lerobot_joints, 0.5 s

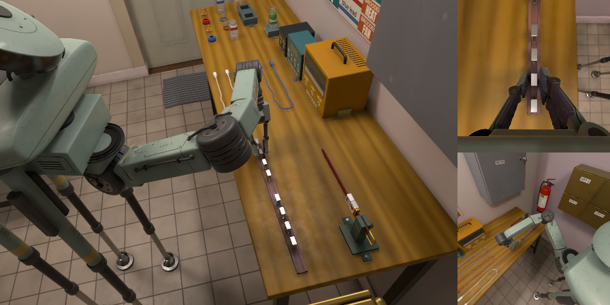R joints 14 115 -96 109 -75 104 163, 611 201 881, 14 -44 -89, -95 -31 0, 22. Torso joints 597. Base. Camera 657 -500 1662, -14 65 -75, 99 11 -9
{"j1.pos": 13.9, "j2.pos": 115.5, "j3.pos": -95.8, "j4.pos": 109.0, "j5.pos": -74.9, "j6.pos": 103.6, "j7.pos": 163.2, "grip.pos": 18, "t1.pos": 597.1, "forward.pos": 0.0, "left.pos": 0.0, "turn_left.pos": 0.0}

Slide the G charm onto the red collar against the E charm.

{"j1.pos": 13.9, "j2.pos": 115.2, "j3.pos": -96.1, "j4.pos": 109.2, "j5.pos": -75.3, "j6.pos": 103.3, "j7.pos": 163.4, "grip.pos": 0, "t1.pos": 597.1, "forward.pos": 0.0, "left.pos": 0.0, "turn_left.pos": 0.0}
